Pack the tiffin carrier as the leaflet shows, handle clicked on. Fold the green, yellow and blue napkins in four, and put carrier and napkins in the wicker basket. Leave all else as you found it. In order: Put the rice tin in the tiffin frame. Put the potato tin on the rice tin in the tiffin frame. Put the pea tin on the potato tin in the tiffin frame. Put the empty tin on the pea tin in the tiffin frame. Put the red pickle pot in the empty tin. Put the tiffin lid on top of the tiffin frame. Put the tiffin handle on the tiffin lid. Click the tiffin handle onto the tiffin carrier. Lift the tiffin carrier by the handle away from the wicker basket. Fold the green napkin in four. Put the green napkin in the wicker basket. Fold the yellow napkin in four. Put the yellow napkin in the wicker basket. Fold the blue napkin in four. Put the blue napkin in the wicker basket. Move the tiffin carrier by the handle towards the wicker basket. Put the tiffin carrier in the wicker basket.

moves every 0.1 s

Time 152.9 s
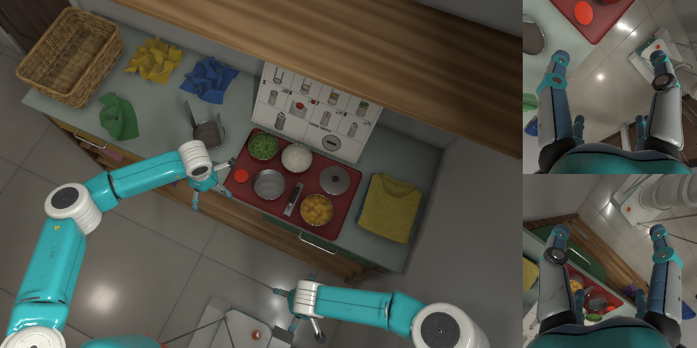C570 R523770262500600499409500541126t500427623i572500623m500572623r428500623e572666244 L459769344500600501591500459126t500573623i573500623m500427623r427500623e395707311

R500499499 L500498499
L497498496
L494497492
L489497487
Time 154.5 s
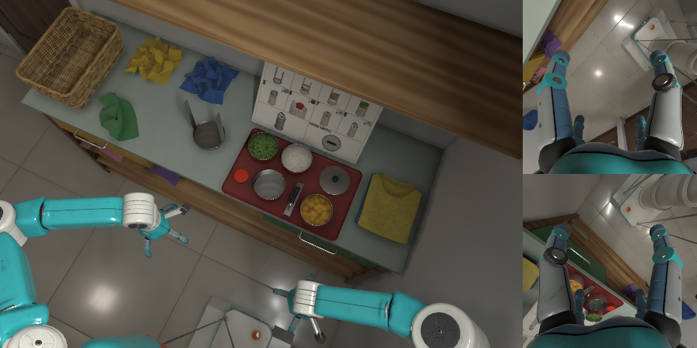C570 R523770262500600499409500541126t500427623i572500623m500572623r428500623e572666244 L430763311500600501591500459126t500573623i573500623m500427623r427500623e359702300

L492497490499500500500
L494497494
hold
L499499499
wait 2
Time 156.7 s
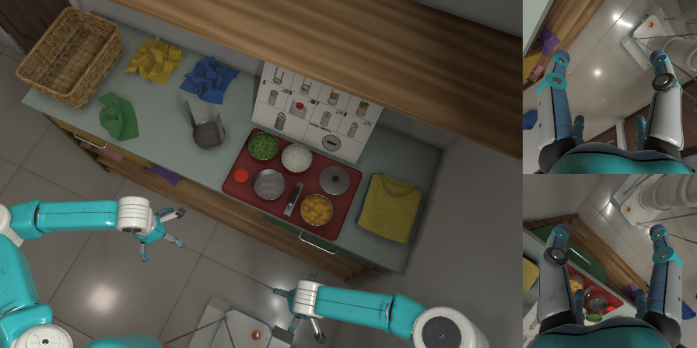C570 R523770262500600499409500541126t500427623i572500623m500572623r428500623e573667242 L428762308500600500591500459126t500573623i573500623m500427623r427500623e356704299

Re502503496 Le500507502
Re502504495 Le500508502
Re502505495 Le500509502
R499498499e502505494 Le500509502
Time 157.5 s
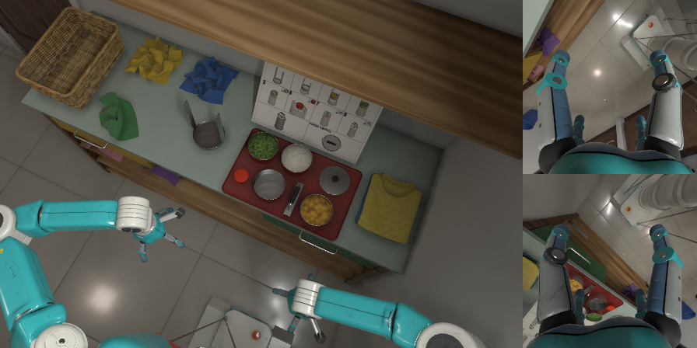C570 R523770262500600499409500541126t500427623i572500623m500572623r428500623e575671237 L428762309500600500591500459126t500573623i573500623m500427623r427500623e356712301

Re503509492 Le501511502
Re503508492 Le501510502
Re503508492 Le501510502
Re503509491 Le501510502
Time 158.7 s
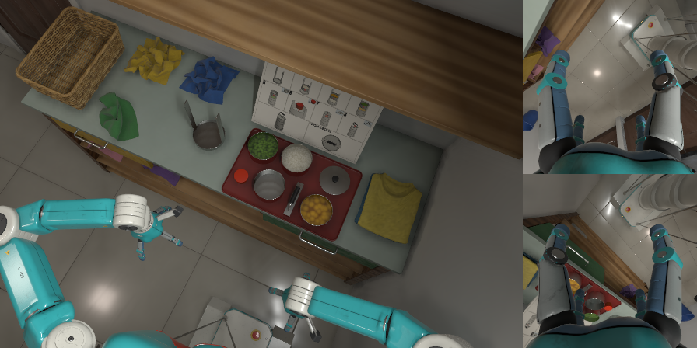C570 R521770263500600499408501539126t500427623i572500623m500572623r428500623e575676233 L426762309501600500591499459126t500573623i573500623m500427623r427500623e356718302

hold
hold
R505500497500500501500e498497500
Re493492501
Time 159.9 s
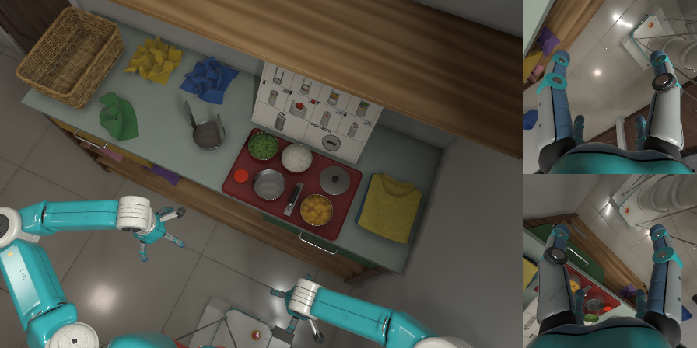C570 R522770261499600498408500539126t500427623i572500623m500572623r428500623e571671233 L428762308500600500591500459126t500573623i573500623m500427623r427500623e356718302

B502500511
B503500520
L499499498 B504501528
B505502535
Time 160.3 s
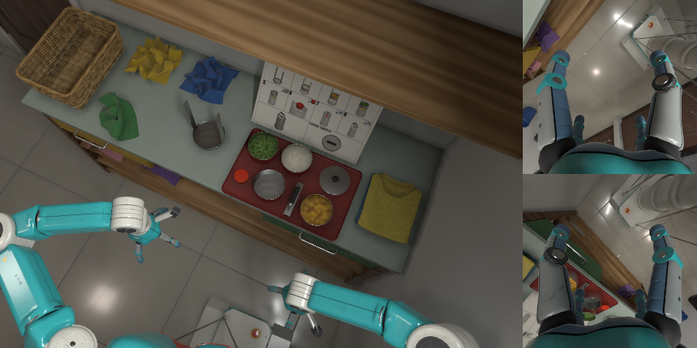C570 R520770265499600498406500534126t500427623i572500623m500572623r428500623e570671240 L424762308500600500593500463126t500573623i573500623m500427623r427500623e352718298

R499499500 B506503540
B507504545
B508505551
L499499499 B509507554
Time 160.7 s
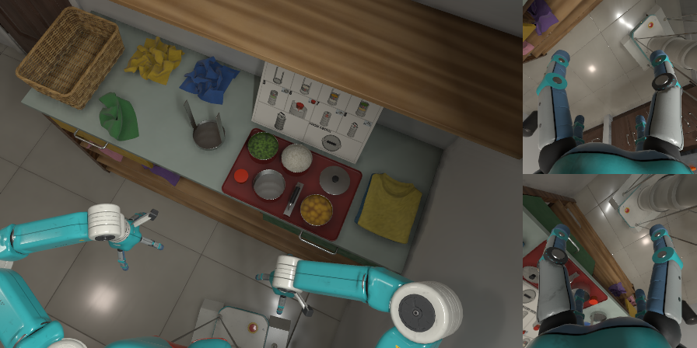C570 R512770276500600498402500520126t500427623i572500623m500572623r428500623e566671258 L410762303500600500597500477126t500573623i573500623m500427623r427500623e341718283

B510509556
L499499500 B511511558
R499499501 B512513561
B513515565
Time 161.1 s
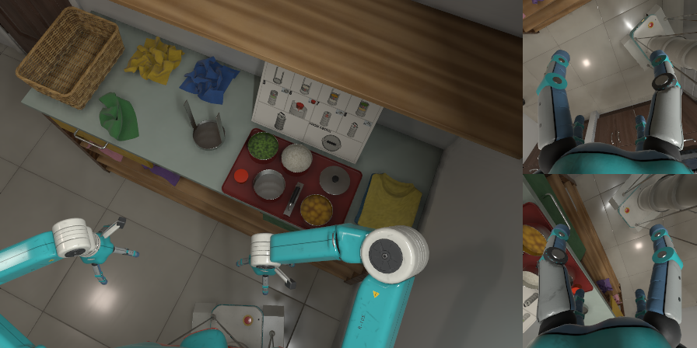C570 R498770289500600498400500499126t500427623i572500623m500572623r428500623e555671283 L393762294500600500600500498126t500573623i573500623m500427623r427500623e330718259

B514517564
B515520562
B517522562
R500499500 B517524563
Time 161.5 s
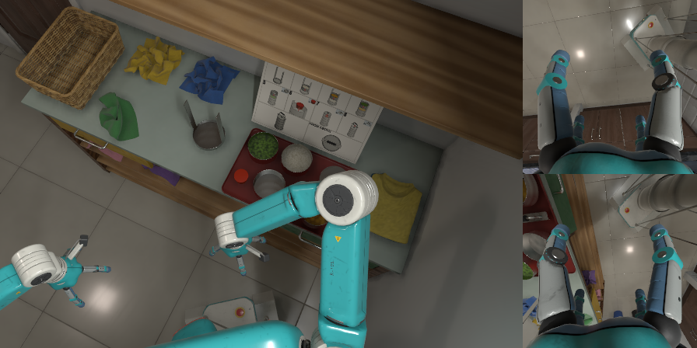C570 R479770300501600498403500475126t500427623i572500623m500572623r428500623e536671308 L376762280500600500597500523126t500573623i573500623m500427623r427500623e323718231

B517526564
B517528562
B516530560
B515533559
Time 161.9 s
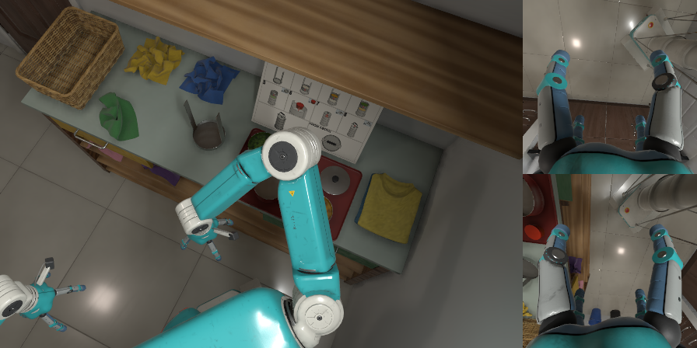C570 R458770309501600498412500452126t500427623i572500623m500572623r428500623e510671330 L363762264500600500589500546126t500573623i573500623m500427623r427500623e324718203

B515535556
B514537552
B512539549
B511541544
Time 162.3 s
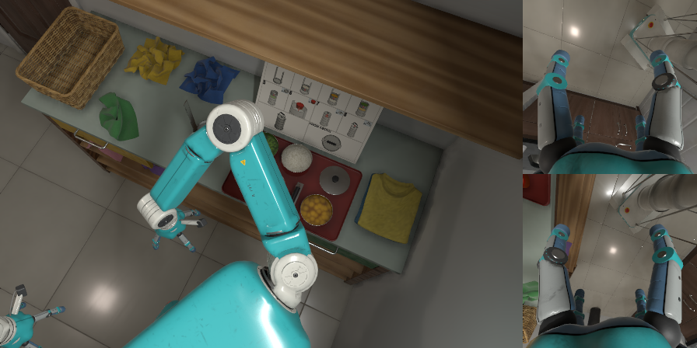C570 R437770312501600499425500433126t500427623i572500623m500572623r428500623e484671344 L354762247500600500576500564126t500573623i573500623m500427623r427500623e329718179

L500499499 B510543538
B509545532
B507547527
B506548521
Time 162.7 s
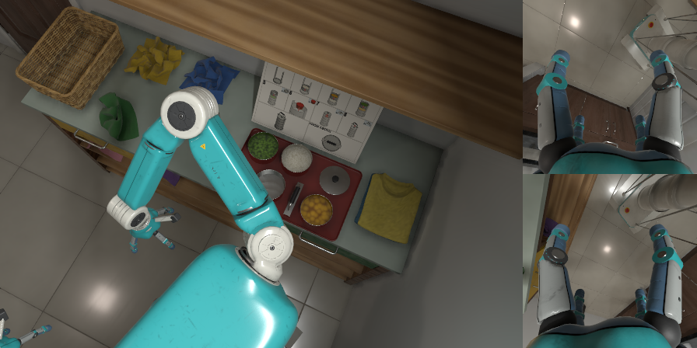C570 R421770312502600499437500422126t500427623i572500623m500572623r428500623e462671351 L350762234500600500565500576126t500573623i573500623m500427623r427500623e336718163

B504550513
B502551506
B501552500
L501498500 B500553493
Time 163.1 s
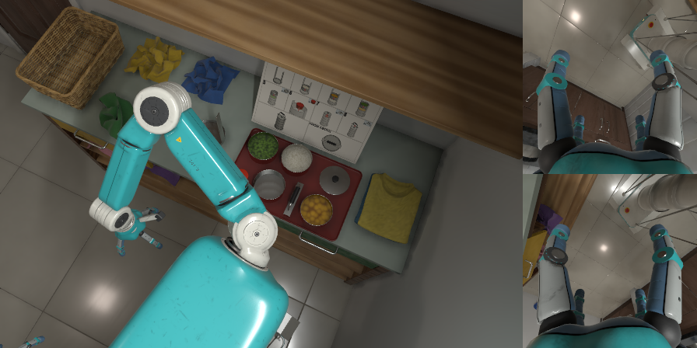C570 R412770311502600499444500417126t500427623i572500623m500572623r428500623e450671354 L348762228500600500558500581126t500573623i573500623m500427623r427500623e341718156

hold
R502498499 B501554482
B510553494
B523553489
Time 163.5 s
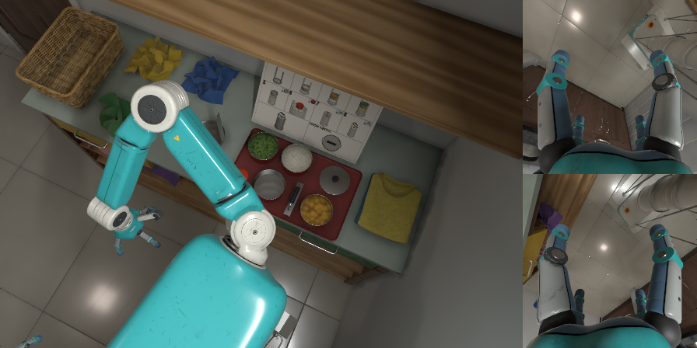C570 R410769312501600499445500417126t500427623i572500623m500572623r428500623e446671356 L347761228499600501558500582126t500573623i573500623m500427623r427500623e338718157

B534552482
R497501504 B543550480
L500499502 B551549480
B556548480
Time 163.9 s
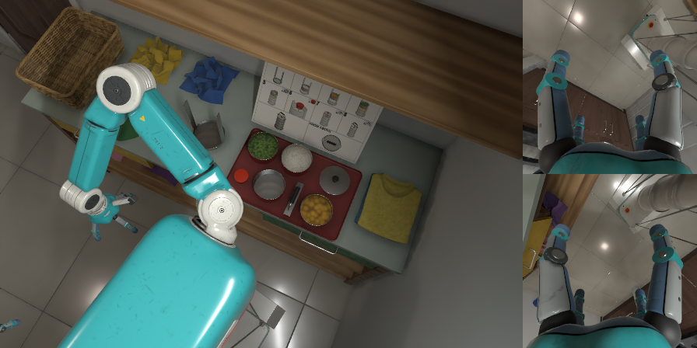C570 R392770324501600499445500416126t500427623i572500623m500572623r428500623e428671367 L329762240500600500557500582126t500573623i573500623m500427623r427500623e323718168

B559547480
B560546480
B559545479
B556545479
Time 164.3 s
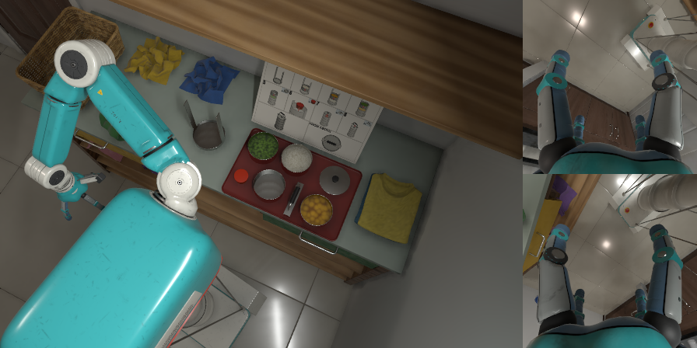C570 R369770339502600499446500416126t500427623i572500623m500572623r428500623e405671383 L306762255500600500556500583126t500573623i573500623m500427623r427500623e301718183

B549544478
B540543478
B531543478
B520543477
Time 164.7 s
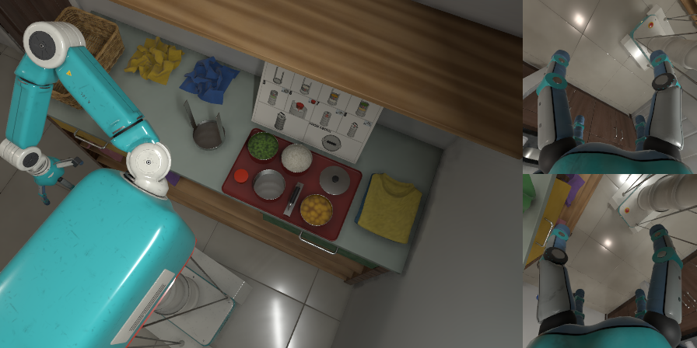C570 R353770350502600499446500416126t500427623i572500623m500572623r428500623e389671393 L290762265500600500556500583126t500573623i573500623m500427623r427500623e285718193

hold
hold
hold
hold
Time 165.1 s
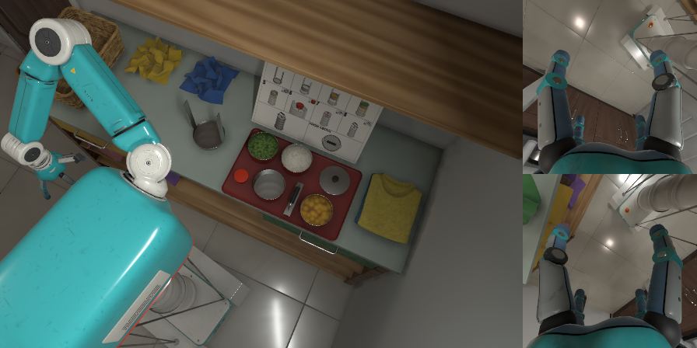C570 R355770352501600499442500418126t500427623i572500623m500572623r428500623e392671395 L289762271500600500560500580126t500573623i573500623m500427623r427500623e279718199

hold
hold
hold
hold
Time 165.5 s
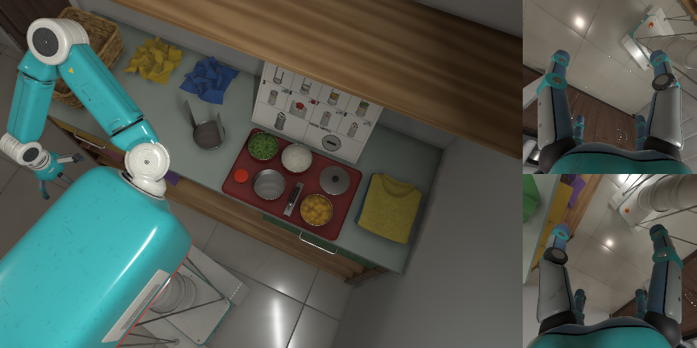C570 R354770352502600499443500418126t500427623i572500623m500572623r428500623e392671395 L288762271500600500559500580126t500573623i573500623m500427623r427500623e280718199

hold
hold
B500500500
R501498499 L501498500
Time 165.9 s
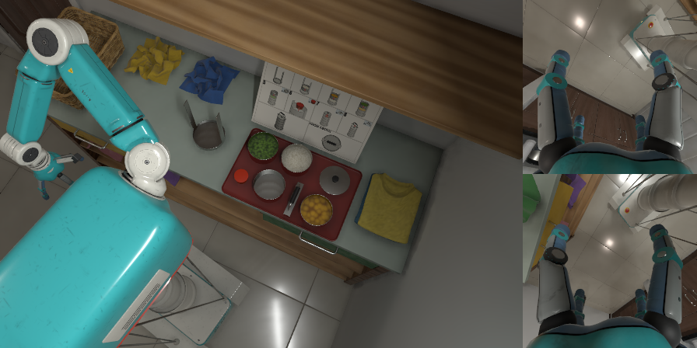C570 R354770353501600499442500418126t500427623i572500623m500572623r428500623e392671395 L288762271500600500560500580126t500573623i573500623m500427623r427500623e278718200

Re503502500 Le500502501
R500498498e504505500 L502498496e500504498
Re506506500 Le500506498
R501497500e507507501 L501497499e499507501
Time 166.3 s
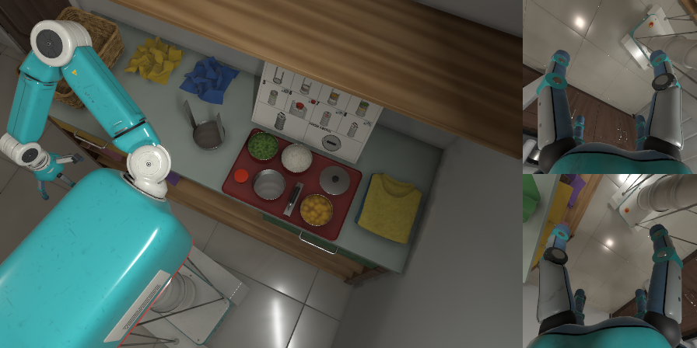C570 R353769352501600499443500418126t500427623i572500623m500572623r428500623e393673395 L288762270500600500559500580126t500573623i573500623m500427623r427500623e279719199

Re509509501 L499498503e498509504
Re509510501 Le498511503
Re509511501 L500498499e498511503
Re509510500 L501498499e498510503
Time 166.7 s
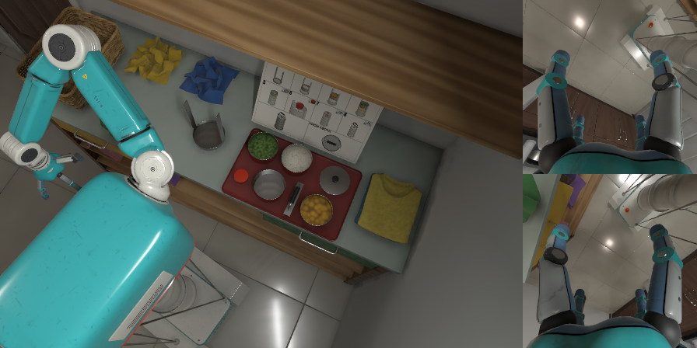C570 R353770352501600499443500418126t500427623i572500623m500572623r428500623e397677395 L288762270500600500559500581126t500573623i573500623m500427623r427500623e279724200

Re509511500 Le498511504
R500499500e509512501 L500499501e498512504
Re508512501 Le498510503
Re507510500 Le499508502
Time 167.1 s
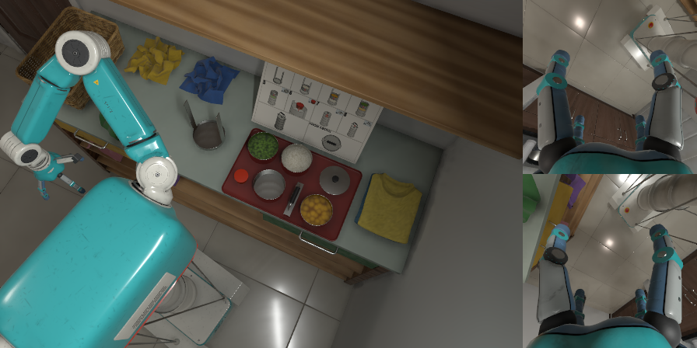C570 R354770352502600499443500418126t500427623i572500623m500572623r428500623e401682395 L288762270500600500559500580126t500573623i573500623m500427623r427500623e278728201

R501499499 L501499499
Re502505500 Le499505502
L500500500
R501500500
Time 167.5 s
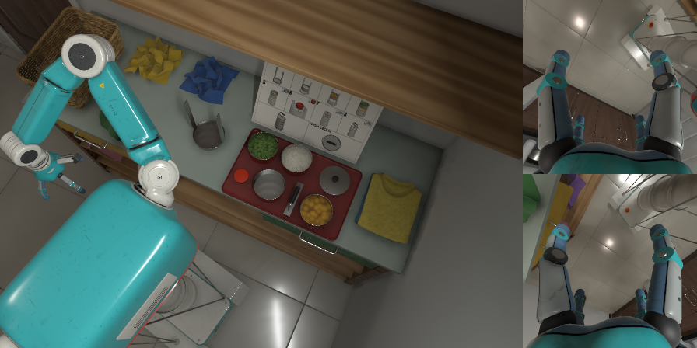C570 R354770352502600499443500418126t500427623i572500623m500572623r428500623e402684395 L288762270500600500559500581126t500573623i573500623m500427623r427500623e278730202

hold
hold
hold
hold
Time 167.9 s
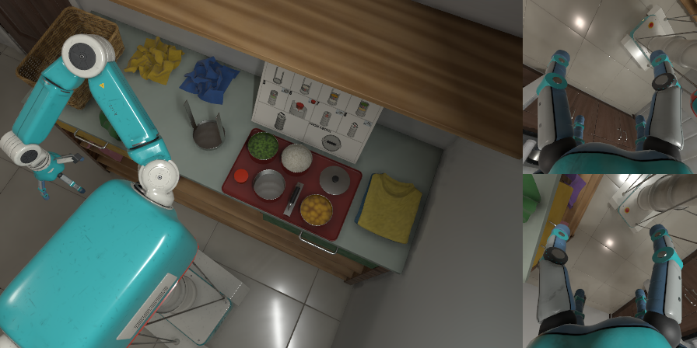C570 R354770352502600499443500418126t500427623i572500623m500572623r428500623e402684395 L288762270500600500559500581126t500573623i573500623m500427623r427500623e278730202

Re499514510
R501499499e497527519
Re496532521
Re496532518
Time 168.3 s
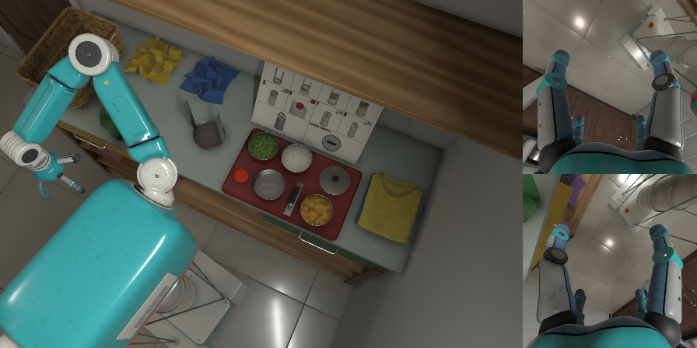C570 R354770352502600499443500418126t500427623i572500623m500572623r428500623e401693402 L288762270500600500559500581126t500573623i573500623m500427623r427500623e278730202

Re495534516
Re494535514
Re493535511
R501500499e493537510
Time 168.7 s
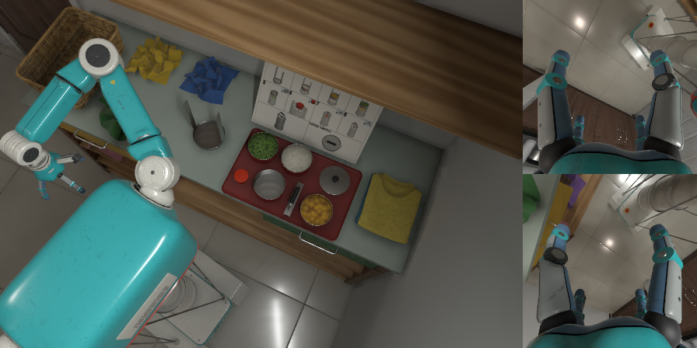C570 R354770352501600499443500418126t500427623i572500623m500572623r428500623e399708408 L288762270500600500559500581126t500573623i573500623m500427623r427500623e278730202

Re492538507
Re493538506
Re491539502
Re492533500
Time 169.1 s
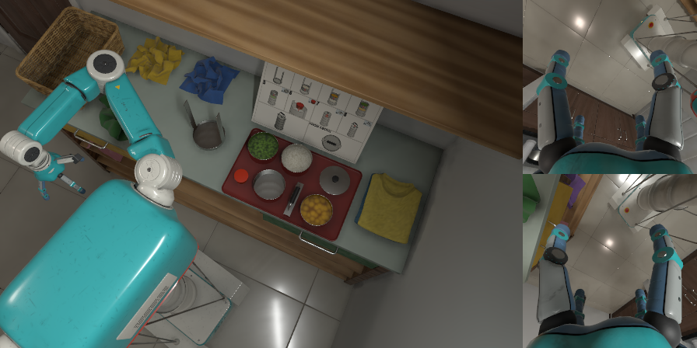C570 R354770352501600499443500418126t500427623i572500623m500572623r428500623e396725410 L288762270500600500559500581126t500573623i573500623m500427623r427500623e278730202

hold
hold
hold
hold
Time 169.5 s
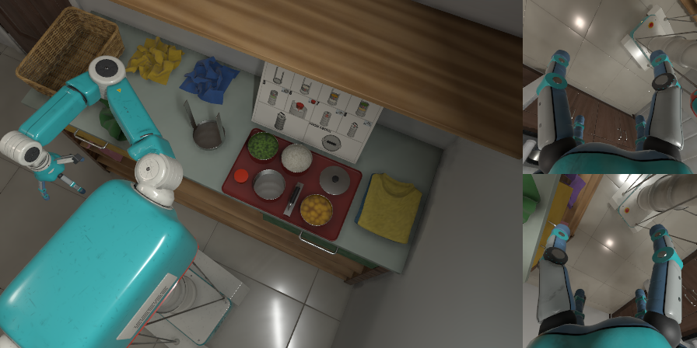C570 R354770352501600499443500418126t500427623i572500623m500572623r428500623e395729410 L288762270500600500559500581126t500573623i573500623m500427623r427500623e278730202

hold
B506501500
B519501500
B533501498
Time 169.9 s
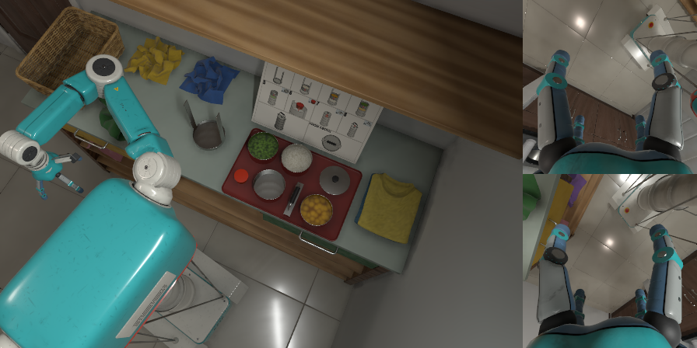C570 R351769353501600499444500417126t500427623i572500623m500572623r428500623e390729412 L286762270500600501558500581126t500573623i573500623m500427623r427500623e276730202

B544500493
L498500503 B551499492
B551499492
B546499491
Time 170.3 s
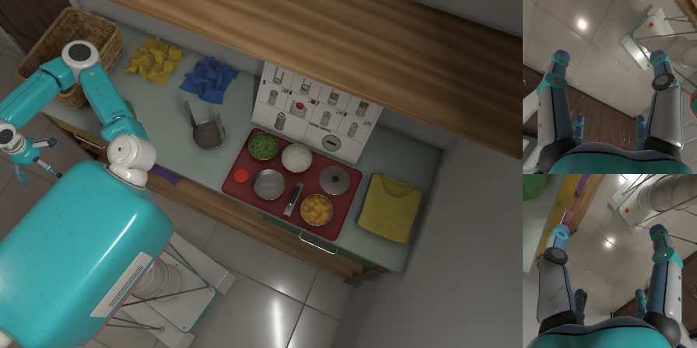C570 R333770366502600499444500417126t500427623i572500623m500572623r428500623e373729424 L268762283500600500558500581126t500573623i573500623m500427623r427500623e259730214

B535498492
B520498492
hold
hold
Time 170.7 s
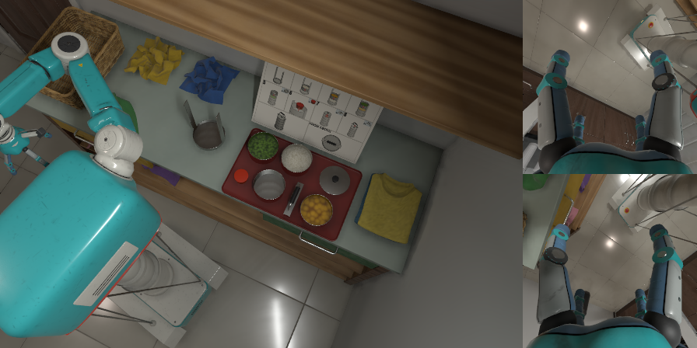C570 R326770372502600499443500418126t500427623i572500623m500572623r428500623e368729430 L260762291500600500560500580126t500573623i573500623m500427623r427500623e250730222

hold
hold
hold
hold
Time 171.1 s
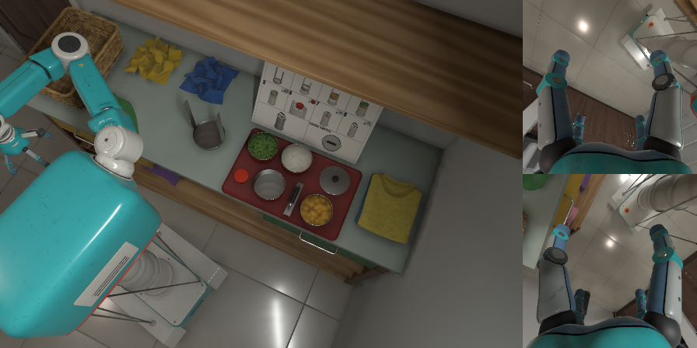C570 R326770372502600499443500418126t500427623i572500623m500572623r428500623e367729430 L260762291500600500560500580126t500573623i573500623m500427623r427500623e250731222

hold
hold
B500500500
B500500498
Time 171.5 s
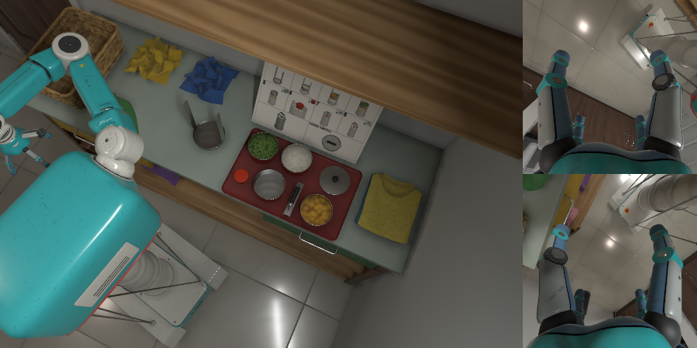C570 R326770372501600499443500418126t500427623i572500623m500572623r428500623e367729430 L260762290500600500560500580126t500573623i573500623m500427623r427500623e250730222

B500500493
B500500485
B500500476
B500499469
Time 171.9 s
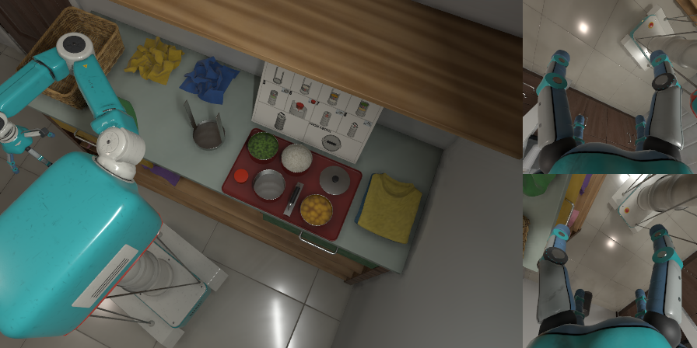C570 R329770373501600499440500420126t500427623i572500623m500572623r428500623e372729430 L260762294500600500563500578126t500573623i573500623m500427623r427500623e247730226

R501499500 B500498463
L500499501 B500497457
B500496450
R501499500 B500494445
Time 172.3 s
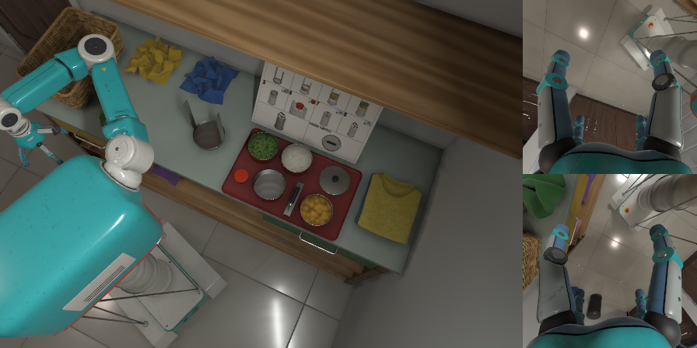C570 R337770378501600499430500428126t500427623i572500623m500572623r428500623e388729428 L259762308500600500572500570126t500573623i573500623m500427623r427500623e238731242

L500499500 B500492439
R501499500 B500490434
B501489429
L501499500 B502486424
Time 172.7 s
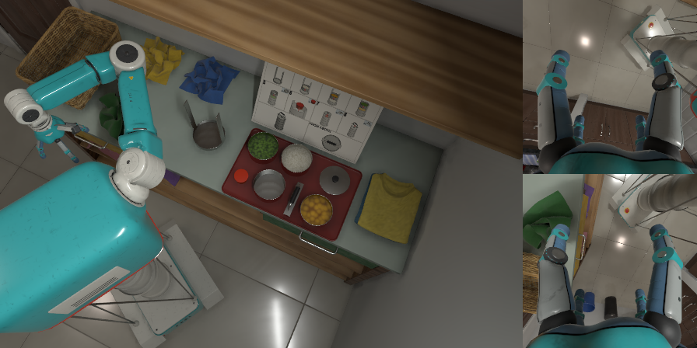C570 R352770381501600499418500443126t500427623i572500623m500572623r428500623e411729421 L261762328500600500584500555126t500573623i573500623m500427623r427500623e228731267

B502484423
B502482423
R500498499 B503480421
B503477422
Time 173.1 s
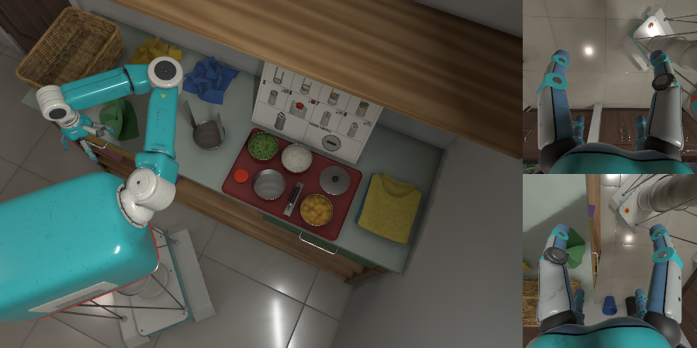C570 R371770383501600499406500465126t500427623i572500623m500572623r428500623e438729407 L270762354500600500595500532126t500573623i573500623m500427623r427500623e222731305

B503475428
B502472428
R500499499 L500498499 B502469429
B502466432
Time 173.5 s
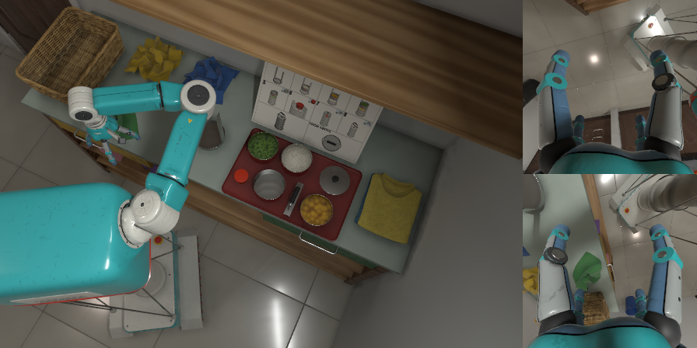C570 R389770381500600498401500490126t500427623i572500623m500572623r428500623e460729388 L284762379500600500600500507126t500573623i573500623m500427623r427500623e225731342

R501499500 B501464436
B501461443
L499499498 B501458445
B500456451
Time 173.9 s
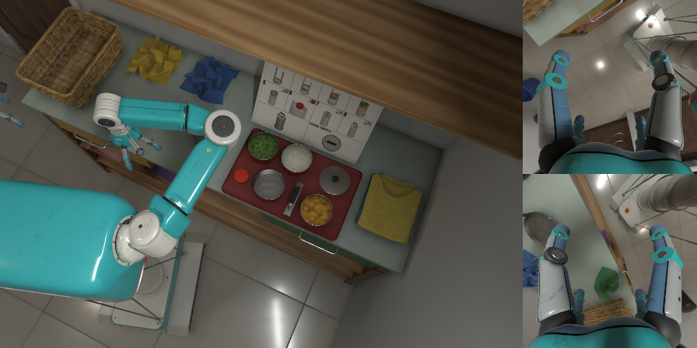C570 R405770376500600499401500513126t500427623i572500623m500572623r428500623e476729366 L303762398500600500599500483126t500573623i573500623m500427623r427500623e237731377

B499454458
B499452460
B499449465
B498447474
